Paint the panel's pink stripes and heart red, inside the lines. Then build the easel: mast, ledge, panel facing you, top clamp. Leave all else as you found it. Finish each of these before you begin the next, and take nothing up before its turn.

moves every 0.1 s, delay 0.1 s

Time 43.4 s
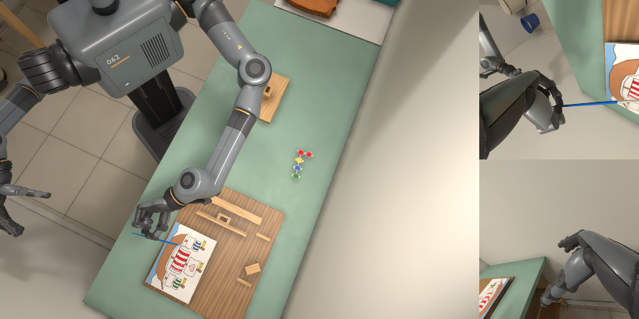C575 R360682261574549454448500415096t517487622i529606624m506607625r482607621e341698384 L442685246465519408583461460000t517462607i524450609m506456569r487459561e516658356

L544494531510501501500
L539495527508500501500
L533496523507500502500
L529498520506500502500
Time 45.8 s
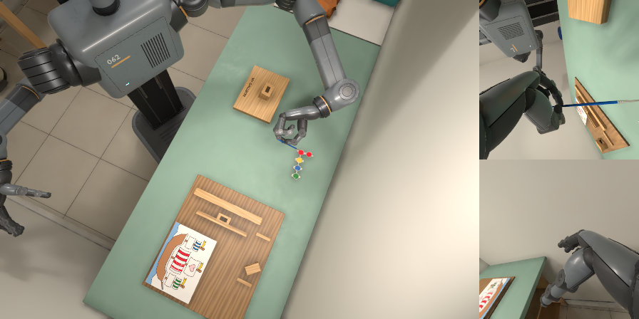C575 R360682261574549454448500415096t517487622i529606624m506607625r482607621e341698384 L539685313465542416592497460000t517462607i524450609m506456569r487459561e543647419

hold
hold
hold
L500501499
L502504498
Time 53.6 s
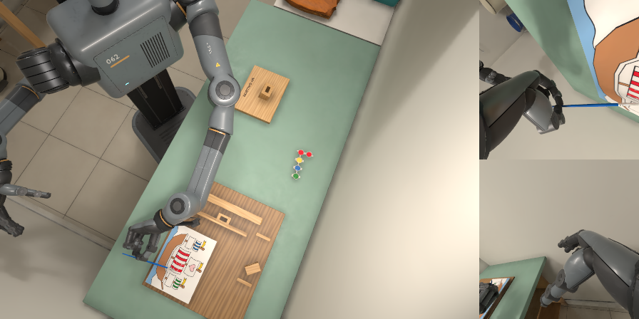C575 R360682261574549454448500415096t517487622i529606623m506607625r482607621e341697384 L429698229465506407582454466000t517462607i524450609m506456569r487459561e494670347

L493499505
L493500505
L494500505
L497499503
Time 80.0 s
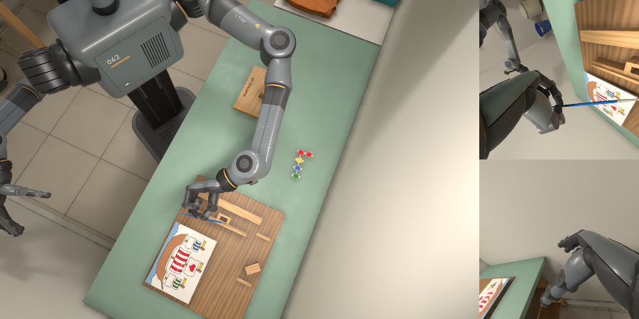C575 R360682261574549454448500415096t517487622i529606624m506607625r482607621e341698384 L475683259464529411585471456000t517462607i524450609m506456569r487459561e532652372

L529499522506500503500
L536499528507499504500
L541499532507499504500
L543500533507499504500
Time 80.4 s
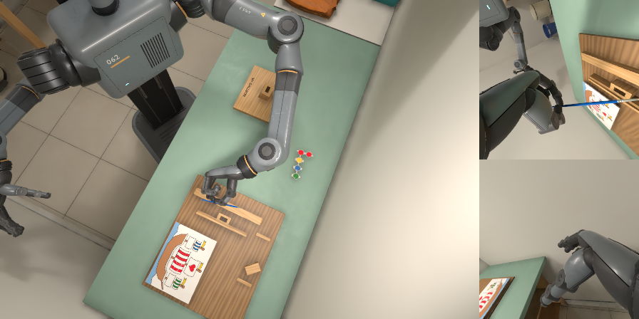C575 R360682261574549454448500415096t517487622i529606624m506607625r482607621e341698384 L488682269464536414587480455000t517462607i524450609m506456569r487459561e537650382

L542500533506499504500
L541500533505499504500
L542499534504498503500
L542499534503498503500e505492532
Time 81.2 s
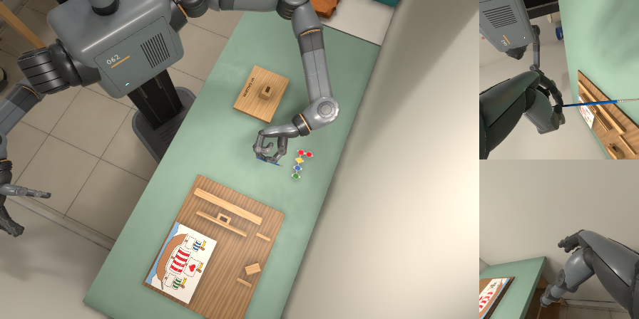C575 R360682261574549454448500415096t517487622i529606624m506607625r482607621e341698384 L524682300464542417590493458000t517462607i524450609m506456569r487459561e544646410

L535502529501498502500
L528507523
L516513513
L505516504
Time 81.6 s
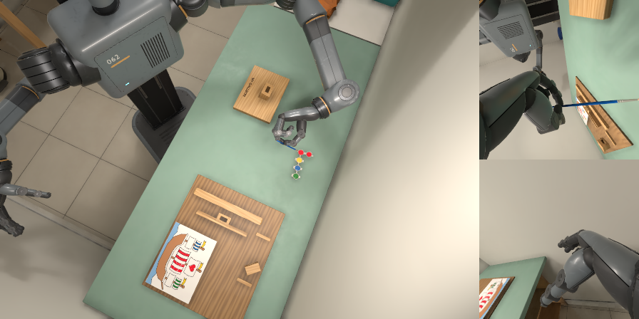C575 R360682261574549454448500415096t517487622i529606624m506607625r482607621e341698384 L538684312465542416592496460000t517462607i524450609m506456569r487459561e543645418

L500511500
hold
hold
L501502499
L502504499
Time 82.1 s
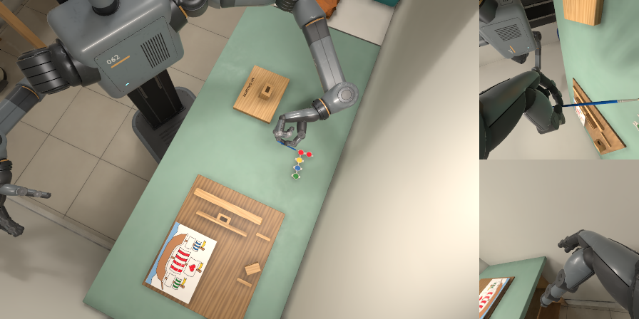C575 R360682261574549454448500415096t517487622i529606624m506607625r482607621e341698384 L538687312465542416591496460000t517462607i524450609m506456569r487459561e543647418

L504508500
L507511501
L508512501
L507511501
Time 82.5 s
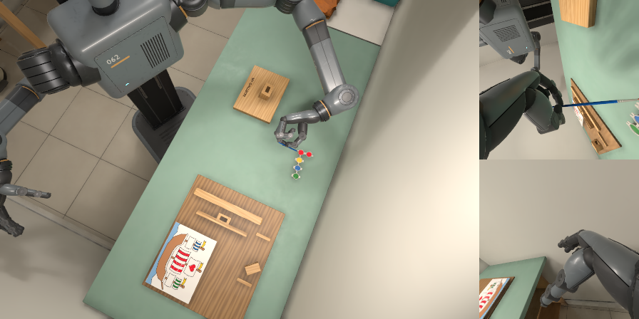C575 R360682261574549454448500415096t517487622i529606624m506607625r482607621e341698384 L540691312465542416591496460000t517462607i524450609m506456569r487459561e543648417

hold
hold
L497495500
L494490499e500492503
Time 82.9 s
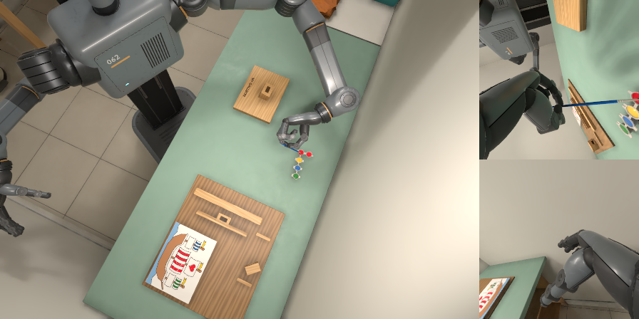C575 R360682261574549454448500415096t517487622i529606624m506607625r482607621e341698384 L542693312465542416591496460000t517462607i524450609m506456569r487459561e543650416

L492481499e501488504
L490474497
L481478487499500499500
L470487476497501498500
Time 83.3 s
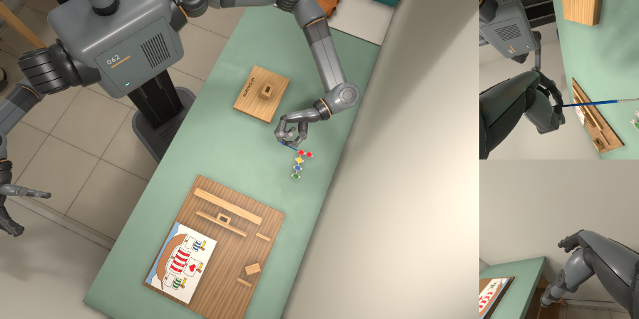C575 R360682261574549454448500415096t517487622i529606624m506607625r482607621e341698384 L539686312465542416591496460000t517462607i524450609m506456569r487459561e543646418

L462497468496502498500
L458502465496501498500
L457503465496501497500e500504476
L457502465495501496500
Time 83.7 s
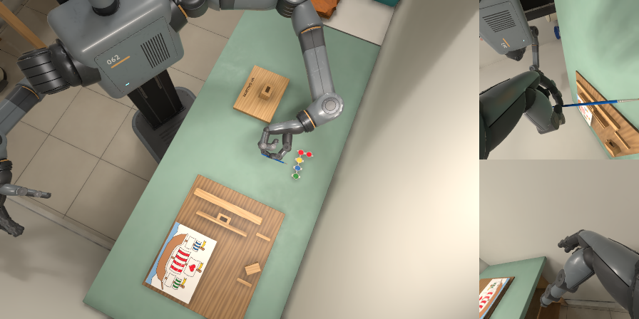C575 R360682261574549454448500415096t517487622i529606624m506607625r482607621e341698384 L524683299465539415591491458000t517462607i524450609m506456569r487459561e544647412

L456502465495501496500
L456502466495501497500
L456501465495502497500
L456500466495502496500
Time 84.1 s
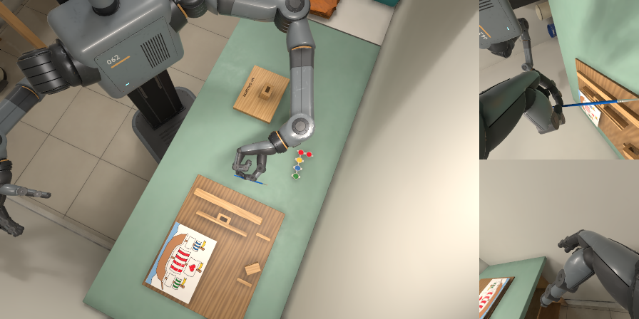C575 R360682261574549454447500415096t517487622i529606624m506607625r482607621e341698384 L505684283465535413589483458000t517462607i524450609m506456569r487459561e543650399

L455500466494501496500
L456500467494501496500
L460500470494501496500e486502467
L465500474495501497500e486500472
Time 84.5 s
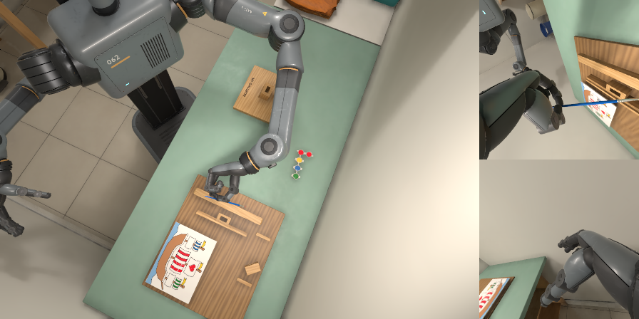C575 R360682261574549454447500415096t517487622i529606624m506607625r482607621e341698384 L485684268464530411587475457000t517462607i524450609m506456569r487459561e538652384

L471501480495500497500
L475501483496500498500
L472501479495500498500
L464502474494501497500
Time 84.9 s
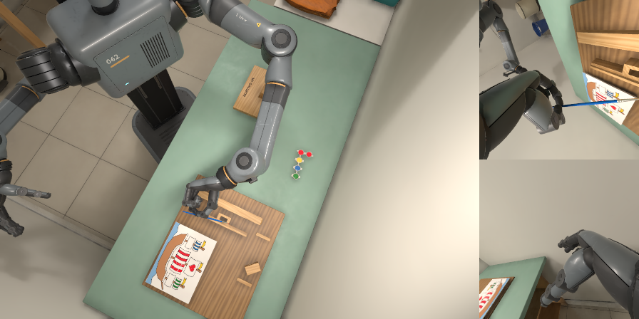C575 R360682261574549454447500415096t517487622i529606624m506607625r482607621e341697384 L472684258465525410585468458000t517462607i524450609m506456569r487459561e532653373

L457504470493501497500
L455504468492500497500
L454504468491500498500
L457505470491500498500
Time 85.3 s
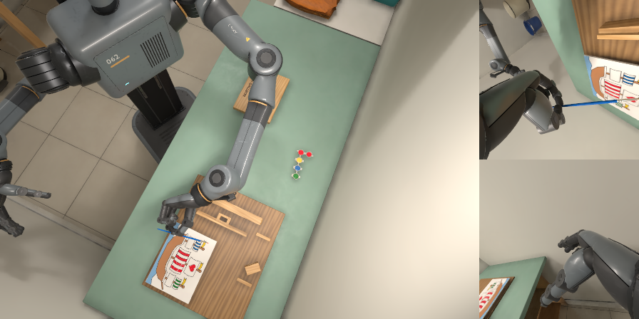C575 R360682261574549454447500415096t517487622i529606624m506607625r482607621e341697384 L454685245464517408583460460000t517462607i524450609m506456569r487459561e521657360

L463511474493500498500
L470516479494500498500
L483519488
L496518496
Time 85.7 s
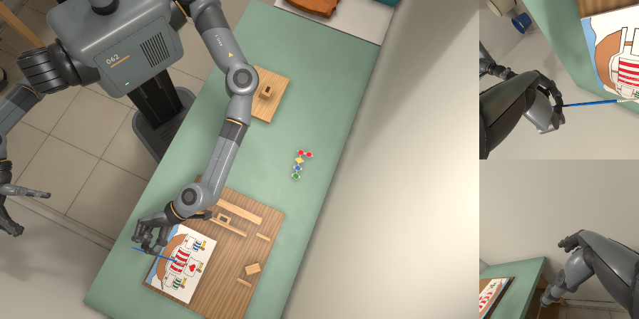C575 R360682261574549454447500415096t517487622i529606624m506607625r482607621e341697384 L438689233464508407581453464000t517462607i524450609m506456569r487459561e505663350

L501512500
hold
hold
hold
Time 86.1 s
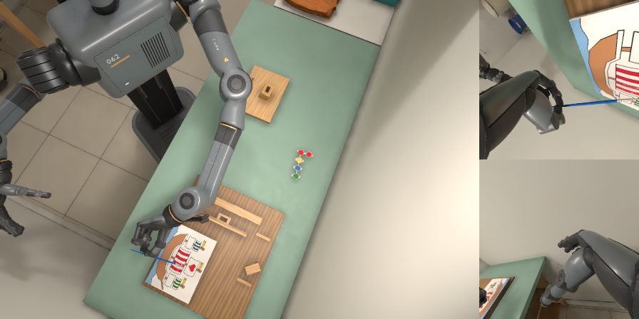C575 R360682261574549454448500415096t517487622i529606624m506607625r482607621e341697384 L437694232464507407581453465000t517462607i524450609m506456569r487459561e502666350

L500503502
L499507503
L498506502
L496504501
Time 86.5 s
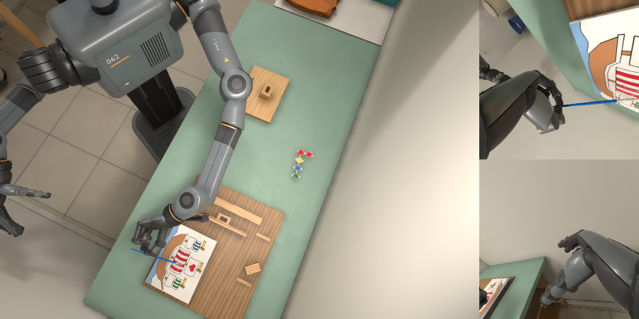C575 R360682261574549454448500415096t517487622i529606623m506607625r482607621e341697384 L436696233464507407581453465000t517462607i524450609m506456569r487459561e503667350

L495505501
L495506502
L494504503
L492501503
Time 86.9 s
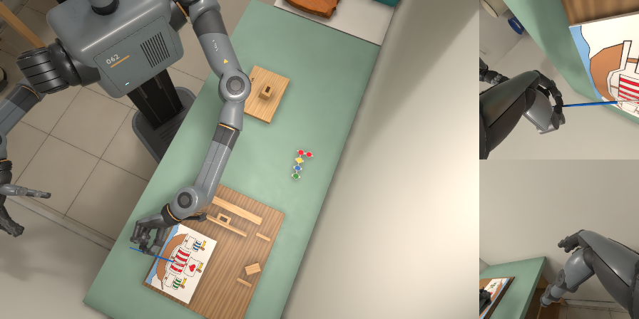C575 R360682261574549454448500415096t517487622i529606624m506607625r482607621e341697384 L434698233464507407581453465000t517462607i524450609m506456569r487459561e502669350

L492500503
L492500504
L491500505
L492500505
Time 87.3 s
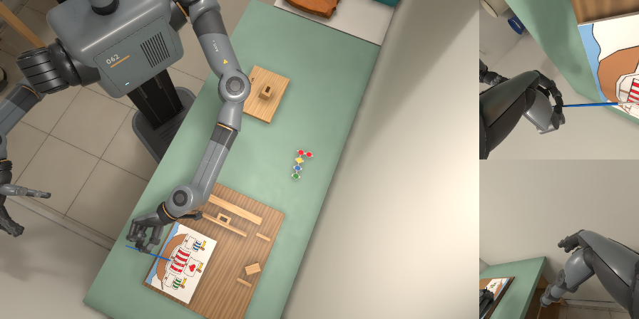C575 R360682261574549454448500415096t517487622i529606624m506607625r482607621e341697384 L431698235464507407581453465000t517462607i524450609m506456569r487459561e501669350

L495500504
L497499503
L499496501
L502492499
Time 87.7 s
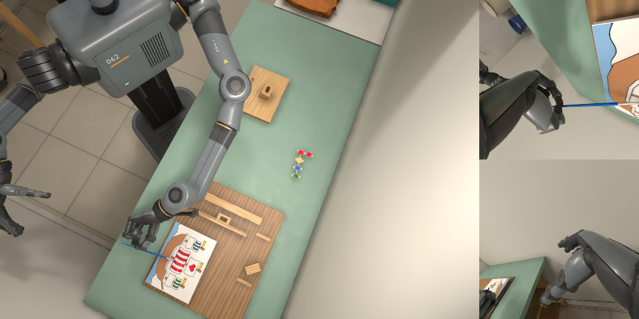C575 R360682261574549454448500415096t517487622i529606624m506607625r482607621e341697384 L428698236464507407581453465000t517462607i524450609m506456569r487459561e502669350

L517494491
L530498485
L522501489
L505502497
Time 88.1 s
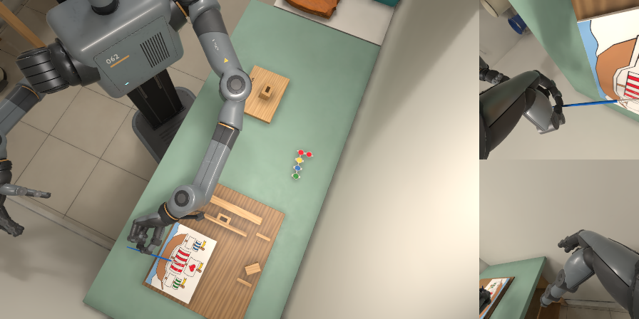C575 R360682261574549454448500415096t517487622i529606624m506607625r482607621e341697384 L435696233464507407581453465000t517462607i524450609m506456569r487459561e502668350

L496504501
L495506502
L494505502
L492502502
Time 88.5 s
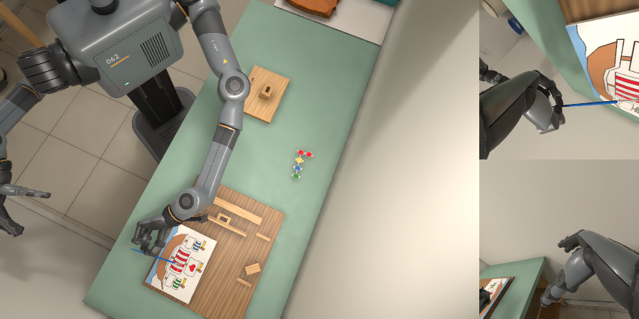C575 R360682261574549454448500415096t517487622i529606624m506607625r482607621e341697384 L435698233464507407581453465000t517462607i524450609m506456569r487459561e501669350

L491500502
L491499503
L491499504
L492500504
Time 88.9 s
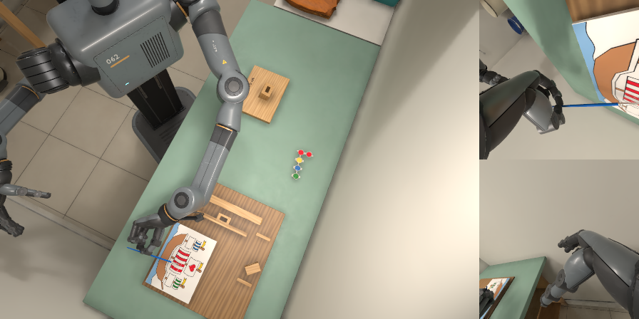C575 R360682261574549454448500415096t517487622i529606624m506607625r482607621e341697384 L432698233464507407581453465000t517462607i524450609m506456569r487459561e500669350

L495500503
L496499503
L498496502
L501492499
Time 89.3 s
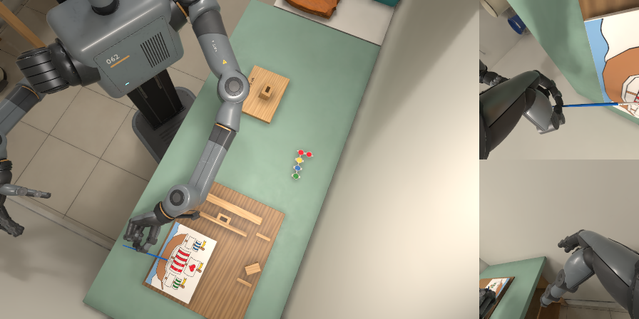C575 R360682261574549454448500415096t517487622i529606624m506607625r482607621e341697384 L429698235464507407581453465000t517462607i524450609m506456569r487459561e501669350

L510494489
L516498480
L510501485
L500502495
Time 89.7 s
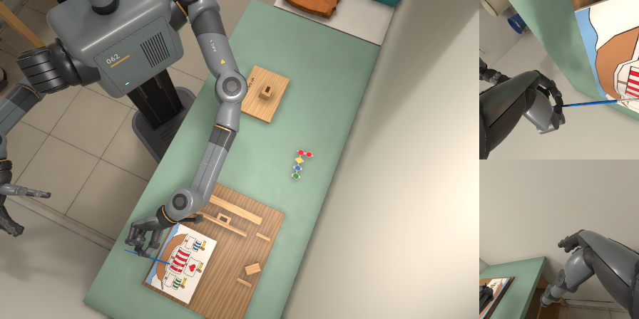C575 R360682261574549454448500415096t517487622i529606624m506607625r482607621e341697384 L433696231464507407581453465000t517462607i524450609m506456569r487459561e498668348

L496504501
L495506503
L494505503
L493502503
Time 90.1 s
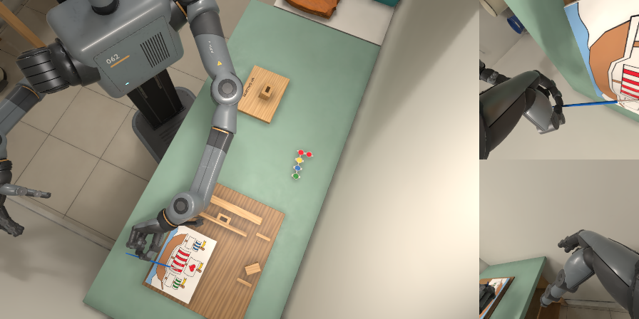C575 R360682261574549454448500415096t517487622i529606624m506607625r482607621e341697384 L432698230464507407581453465000t517462607i524450609m506456569r487459561e496669347

L493500503
L493500504
L494500503
L497499502
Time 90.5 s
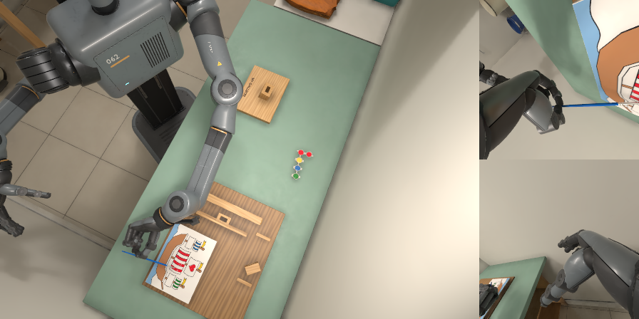C575 R360682261574549454448500415096t517487622i529606624m506607625r482607621e341697384 L429698231464507407581453465000t517462607i524450609m506456569r487459561e496669348

L498495502
L501492500
L509494494
L517498490
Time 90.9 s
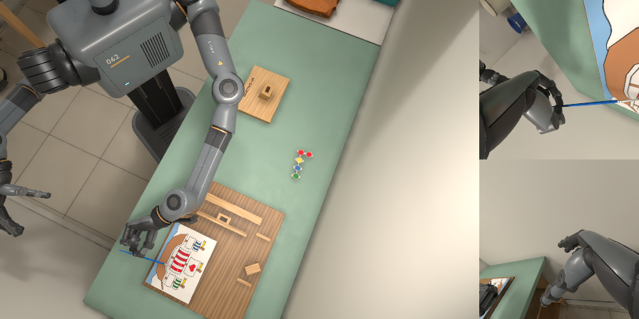C575 R360682261574549454448500415096t517487622i529606624m506607625r482607621e341697384 L428697232464507407581453465000t517462607i524450609m506456569r487459561e497668348

L511500493
L500502498
L495504501
L495506502
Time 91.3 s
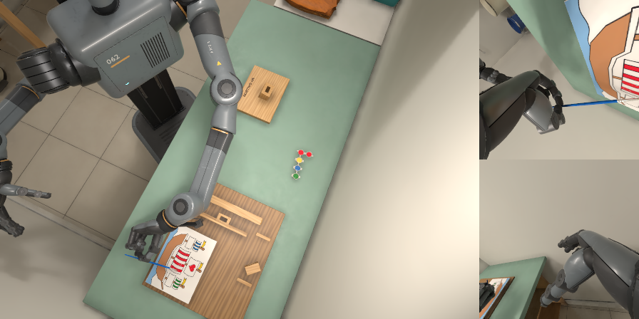C575 R360682261574549454448500415096t517487622i529606624m506607625r482607621e341697384 L432696229464507407581453465000t517462607i524450609m506456569r487459561e495668347

L495505503
L494502503
L493500504
L493500504
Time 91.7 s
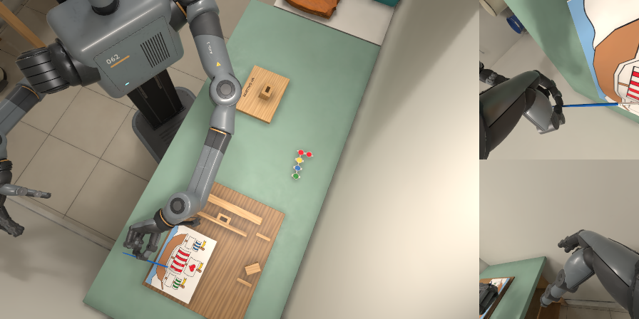C575 R360682261574549454448500415096t517487622i529606624m506607625r482607621e341697384 L429698230464507407581453465000t517462607i524450609m506456569r487459561e495669347

L494500504
L494500505
L496500504
L497499503
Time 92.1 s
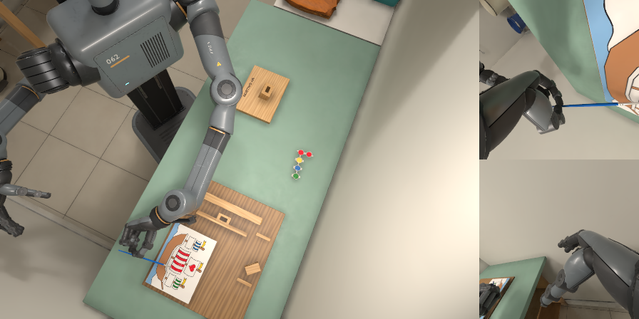C575 R360682261574549454448500415096t517487622i529606624m506607625r482607621e341697384 L426698232464507407581453465000t517462607i524450609m506456569r487459561e496669348

L498495501
L499492501
L500494501
L500498500
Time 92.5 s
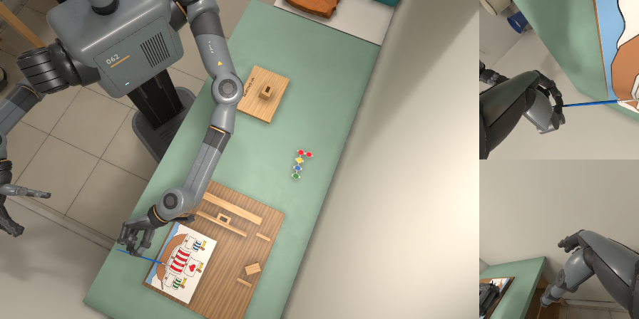C575 R360682261574549454448500415096t517487622i529606624m506607625r482607621e341697384 L425697232464507407581453465000t517462607i524450609m506456569r487459561e497668348

hold
hold
L509498501e508497502
L519498501e513497504
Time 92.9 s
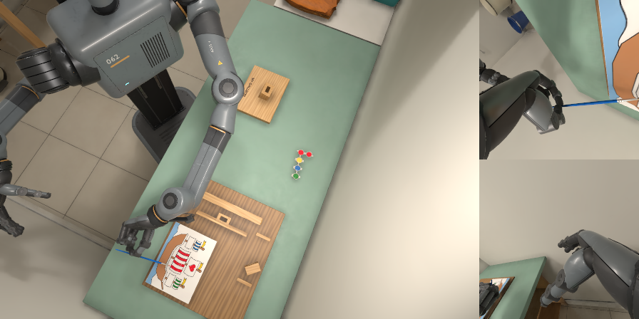C575 R360682261574549454448500415096t517487622i529606623m506607625r482607621e341697384 L425696232464507407581453465000t517462607i524450609m506456569r487459561e497668347

L525500501e513499504
L522501501
L511502501
L500503501
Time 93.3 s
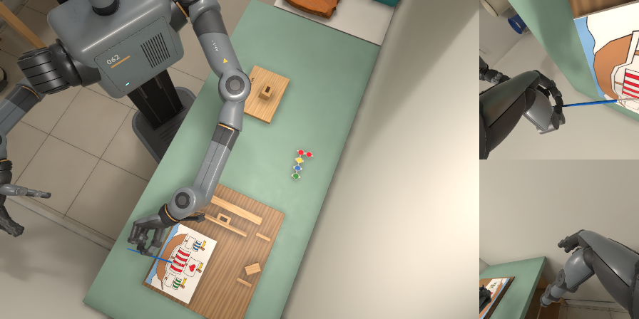C575 R360682261574549454448500415096t517487622i529606624m506607625r482607621e341698384 L434696233464507407581453465000t517462607i524450609m506456569r487459561e502667349

L495505501
L496506502
L495504502
L494502502
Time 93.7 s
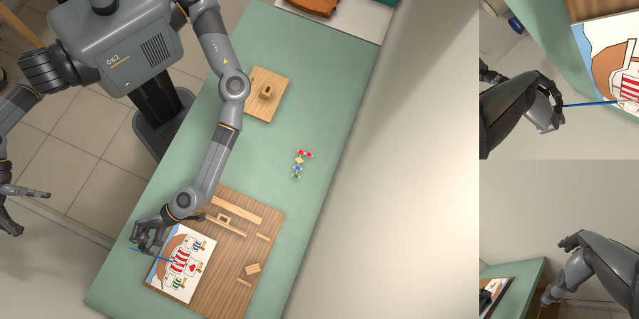C575 R360682261574549454448500415096t517487622i529606623m506607625r482607621e341698384 L434698233464507407581453465000t517462607i524450609m506456569r487459561e502668350

L493501503
L494500503
L496499503
L497499502
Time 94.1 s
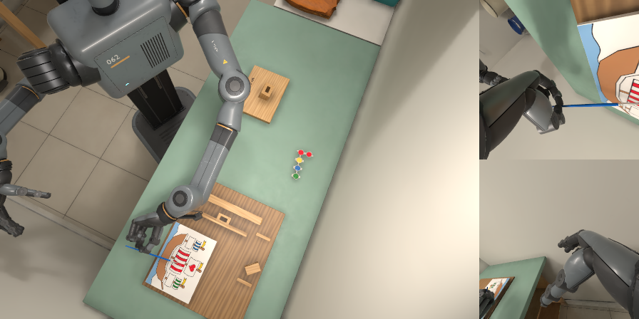C575 R360682261574549454448500415096t517487622i529606624m506607625r482607621e341698384 L431698234464507407581453465000t517462607i524450609m506456569r487459561e501669350

L498496501
L500492499
L510493495
L517497491
